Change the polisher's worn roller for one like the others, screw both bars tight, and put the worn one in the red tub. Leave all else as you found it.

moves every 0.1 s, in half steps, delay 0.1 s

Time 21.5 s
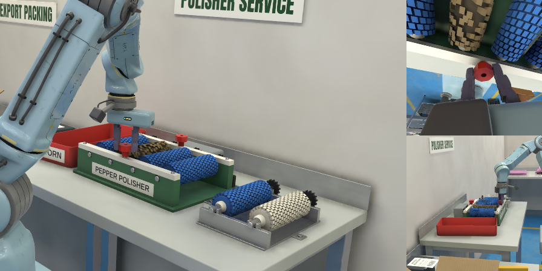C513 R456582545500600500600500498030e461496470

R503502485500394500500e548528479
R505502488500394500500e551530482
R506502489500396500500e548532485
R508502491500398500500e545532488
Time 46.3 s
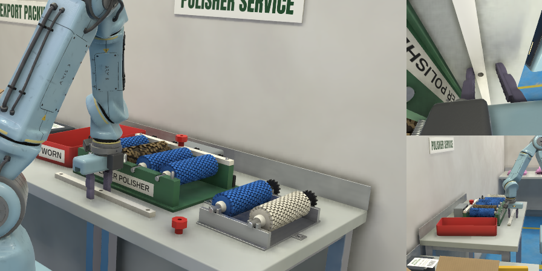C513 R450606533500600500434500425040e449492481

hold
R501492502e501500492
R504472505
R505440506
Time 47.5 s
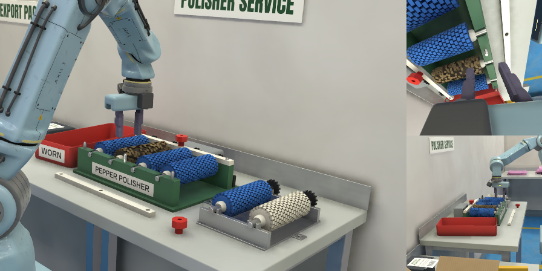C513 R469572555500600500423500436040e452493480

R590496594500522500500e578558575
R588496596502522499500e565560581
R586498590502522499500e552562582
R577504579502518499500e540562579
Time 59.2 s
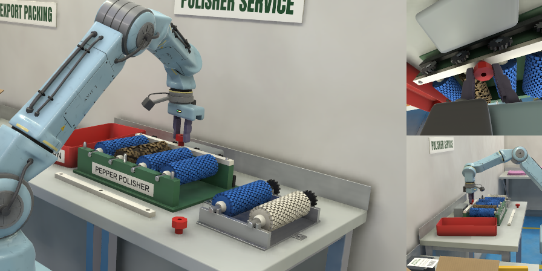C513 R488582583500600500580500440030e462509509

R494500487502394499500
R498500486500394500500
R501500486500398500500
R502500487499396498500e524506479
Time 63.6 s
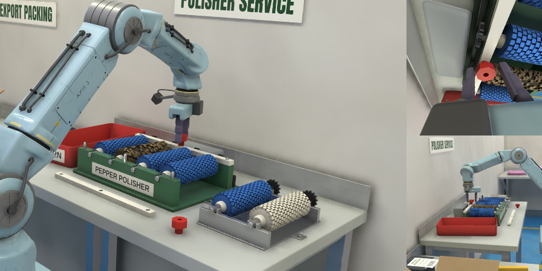C513 R494582585500600500452500412041e454509517

R512502487501608502500
R509500486501608502500
R507500483500608500500
R503500485500602500500
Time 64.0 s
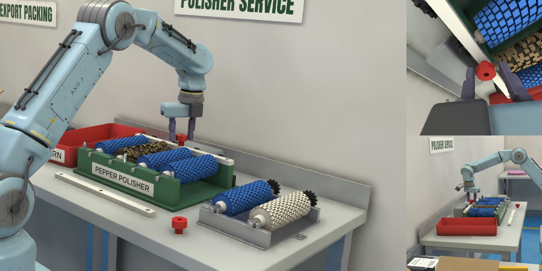C513 R496582582500600500403500476041e449508518

R497498487500588500500e484492500
R495500491500566500500
R498500494500534500500
R499500498500510500500
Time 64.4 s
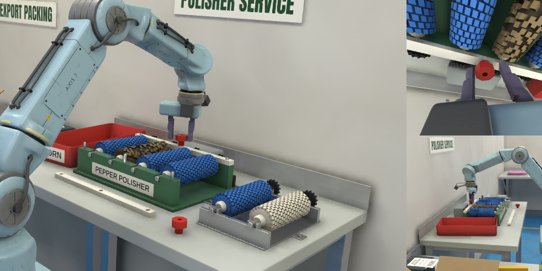C513 R495582580500600500403500525041e446507518

hold
hold
R500500500500498500460
hold
hold
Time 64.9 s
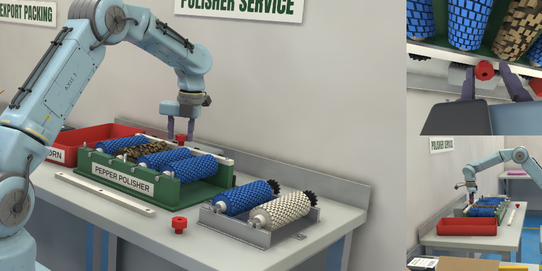C513 R495582580500600500403500526034e446507518

hold
hold
hold
R503500500500492500500
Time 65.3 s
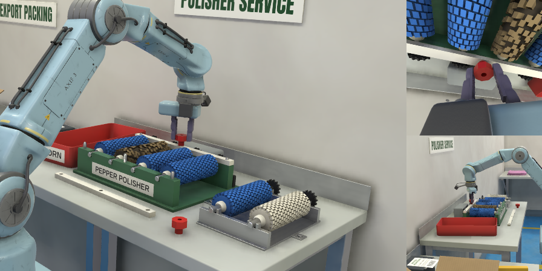C513 R495582580500600500403500525030e446507518

R504500505500464500500
R502500509500434500500
R502500511500410500500
R499500514500396500500
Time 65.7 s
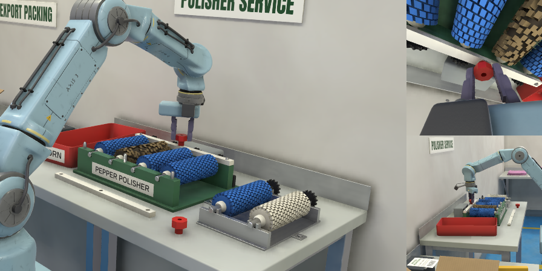C513 R495582581500600500400500491030e449508518

R495500512502392499500
R494500511502392499500
R489500509500390497500
R488500508500392497500
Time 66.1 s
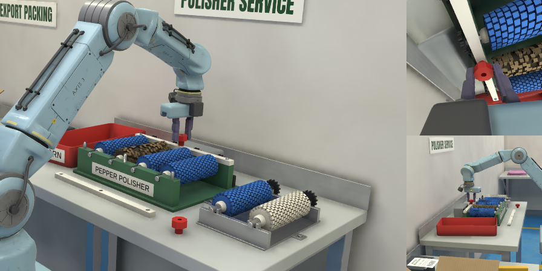C513 R494582584499600500439499421030e453509516

R487500503502392499500e518500484
R487500501502392499500e518498481
R487500498502392499500e516496481
R488500495502394499500e516496481
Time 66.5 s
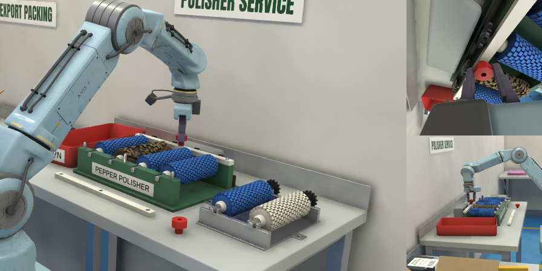C513 R491582585500600499518499402030e457509513

R488500492502394499500
R489500491502392499500
R492500488502392499500
R494500487502392499500
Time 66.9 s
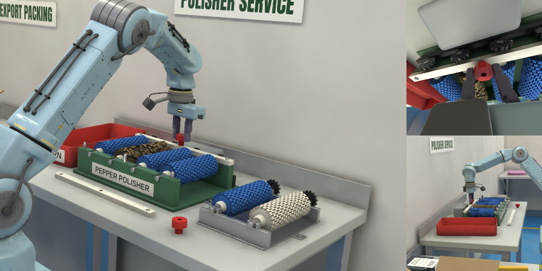C513 R488582583500600500584500446030e460508509

R498500486502394499500
R501500486500392500500
R504500486500396500500e526504478
R505500488502398499500e526506478
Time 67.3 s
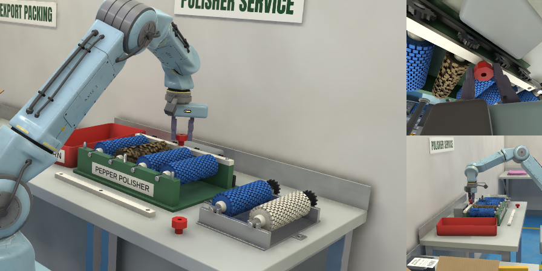C513 R488582580500600500597500524030e464508504

R508500488500396497500e524508482
R509500489500398497500
R510500494502400499500
R512500495502402499500e531514487
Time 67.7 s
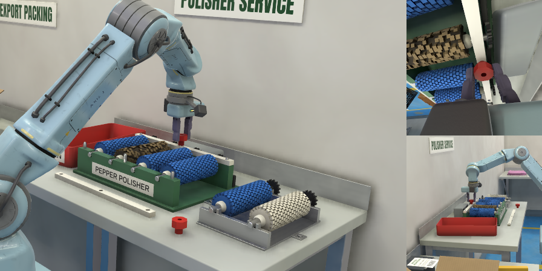C513 R489582578500600500559500581030e468510501

R511502498500398500500e552532481
R513502499502396499500e571552478
R513500502502406499500e555546484
R508500503500420500500e530528495
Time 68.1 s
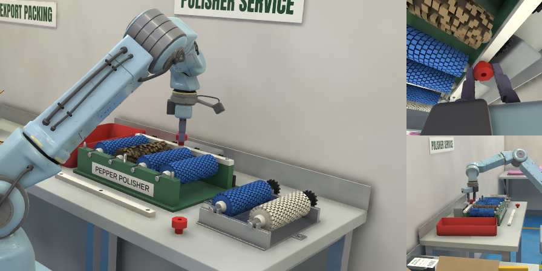C513 R492582577500600500477500597030e481519497

R505500503500452500500
hold
hold
R498500501501500502511
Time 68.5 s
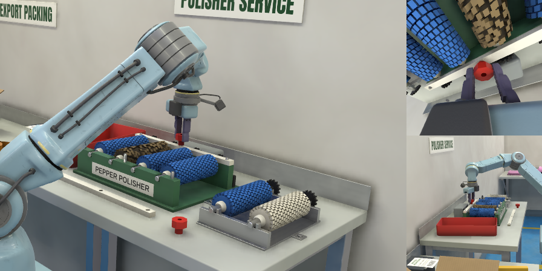C513 R493582578500600500450500587030e483520497

hold
R498500501500500500500
hold
R498500501500502500500
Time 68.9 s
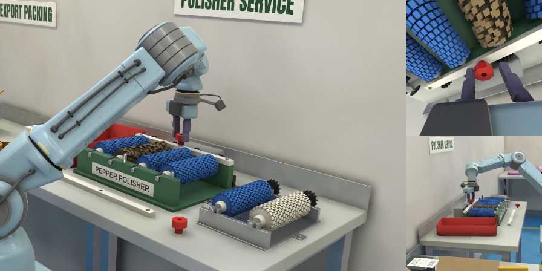C513 R493582578500600500450500587041e483520497

R497500497500524500500
R493500492500554500500
R488500492500582500500e467468499
R483500496501598502500e437448512
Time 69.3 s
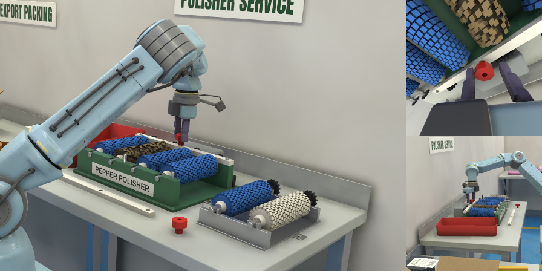C513 R492582577500600499475501597041e479516497

R483500502500604500500e425446523
R485498505500600500500e443464520
R488498508502600499500
R489500509500602500500
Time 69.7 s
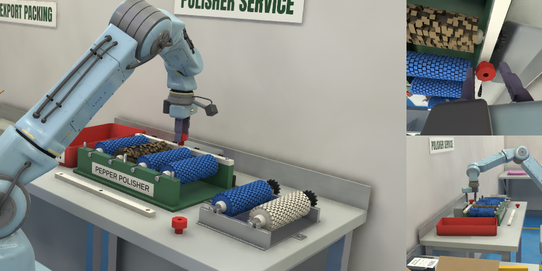C513 R489582577500600500551500586041e467508501

R489500512500602500500
R492500515500602500500
R493498517500604500500
R499500517501606502500
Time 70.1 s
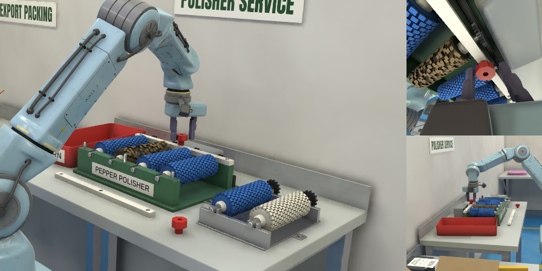C513 R487582580500600500597500525041e461507506

R502500517501606502500
R504500517498608501500e488508523
R509502516498608501500
R513502512500610500500
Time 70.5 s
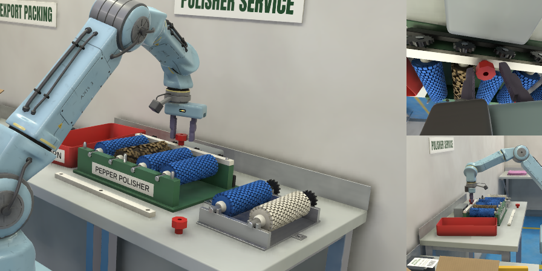C513 R487582584500600500584500446041e458508511

R514500509500608500500
R515500508501608502500
R517500504501606502500
R517498501498608501500
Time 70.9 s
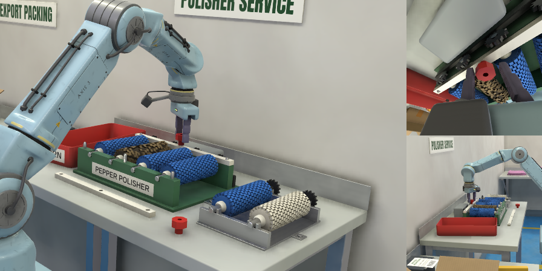C513 R491582585500600500517500401041e454509515

R517500498498606501500
R518500493500608500500e491500508
R515500490500608500500
R512500487501608502500
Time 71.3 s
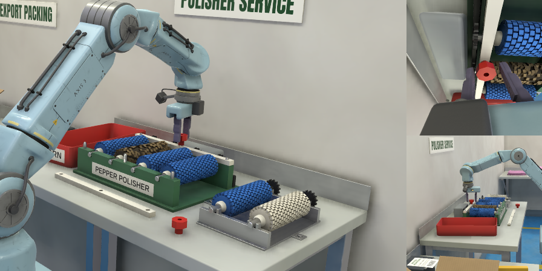C513 R494582585500600500439500421041e452509518

R508500485501606502500
R506500482500608500500
R503500485500600500500
R498500489501584502500
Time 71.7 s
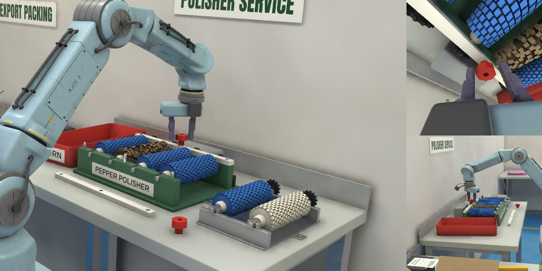C513 R496582581500600500401500490041e447508519

R495500491501560502500
R496500495500528500500
hold
R500500500
